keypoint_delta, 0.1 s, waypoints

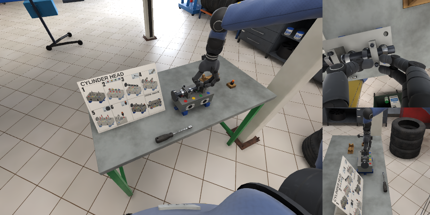R 253 568 664, 0 100 -1, 98 0 17, 11, tips 0 -18 159, 15 16 160, -15 17 160. Base. Head -12 49. Camera 1540, 0 76 65, 100 0 0

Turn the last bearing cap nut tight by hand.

R495499497516500493486500507t500506500i500494500m500495500 B500500500 E502500
